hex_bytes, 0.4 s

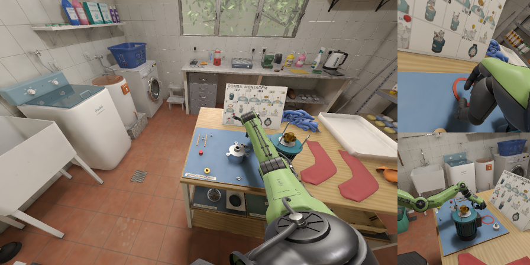R 325 570 640, 5 100 5, 75 -7 66, 9, tips 17 29 107, 18 64 108, 6 43 75, -10 40 66. Base. Head -27 41. Camera 640, 0 65 76, 100 0 0

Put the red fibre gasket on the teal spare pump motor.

74D8DE8798BF7EB949E64800800800800800800800800800800800800800800800800800
